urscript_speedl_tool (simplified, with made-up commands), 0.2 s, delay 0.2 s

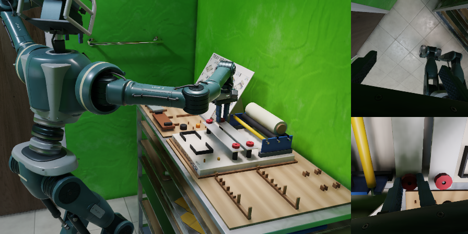R 206 541 1342, 0 100 0, -85 0 -52, 25. L -507 312 1796, 0 100 0, 75 0 -66, 110. Base. Camera 640, 1 37 93, 100 -3 0

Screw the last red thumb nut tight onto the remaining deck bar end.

right: speedl(in_tool([0.004, -0.003, 0.001, -0.03, -0.02, 1.07]), a=5)
right: rq_move(163)
left: speedl(in_tool([0.000, 0.000, 0.000, 0.00, 0.00, 0.00]), a=5)
left: rq_move(0)
set_base([0.000, 0.000, 0.00])
